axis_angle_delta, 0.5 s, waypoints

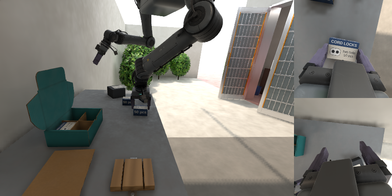R 374 -227 275, 52 3 -85, 5 -100 0, 94. L 134 112 51, -11 -30 -95, -94 33 0, 83. Base. Camera 360 835 362, -32 -89 -32, -94 33 5

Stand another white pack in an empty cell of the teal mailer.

right position: 0.0 0.0 0.0
left position: 0.1 0.0 4.7; rotation: 0.00 0.01 1.00 3.3; gripper: 8.1
